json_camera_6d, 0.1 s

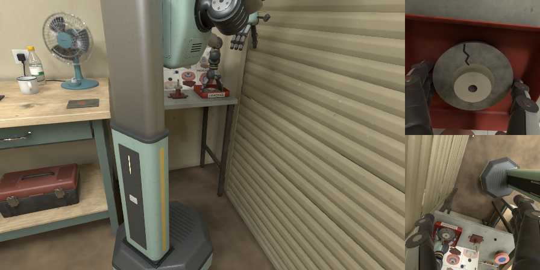R 197 -405 1033, -7 89 45, -69 29 -67, 126, tips 0 -75 145, 23 74 147, 0 74 147, -23 74 147. L 61 -302 1557, -7 88 47, -93 11 -35, 126, tips 0 75 145, 23 -72 147, 0 -73 147, -23 -72 147. Base. Camera 1326, 6 -88 -46
{"right": {"position": [0.197, -0.405, 1.033], "rotation": [0.724, 0.356, -0.590, -0.686, 0.290, -0.667], "gripper": 0.126, "thumb": [0.000, -0.075, 0.145], "index": [0.023, 0.074, 0.147], "middle": [0.000, 0.074, 0.147], "ring": [-0.023, 0.074, 0.147]}, "left": {"position": [0.061, -0.302, 1.557], "rotation": [0.359, 0.460, -0.812, -0.931, 0.115, -0.347], "gripper": 0.126, "thumb": [0.000, 0.075, 0.145], "index": [0.023, -0.072, 0.147], "middle": [0.000, -0.073, 0.147], "ring": [-0.023, -0.072, 0.147]}, "base": [0.000, 0.000, 0.000]}

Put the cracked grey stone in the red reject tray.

{"right": {"position": [0.197, -0.405, 1.032], "rotation": [0.724, 0.356, -0.590, -0.686, 0.291, -0.667], "gripper": 0.126, "thumb": [0.000, -0.075, 0.145], "index": [0.023, 0.074, 0.147], "middle": [0.000, 0.074, 0.147], "ring": [-0.023, 0.074, 0.147]}, "left": {"position": [0.061, -0.301, 1.557], "rotation": [0.359, 0.460, -0.812, -0.931, 0.115, -0.347], "gripper": 0.126, "thumb": [0.000, 0.075, 0.145], "index": [0.023, -0.074, 0.147], "middle": [0.000, -0.073, 0.147], "ring": [-0.023, -0.074, 0.147]}, "base": [0.000, 0.000, 0.000]}
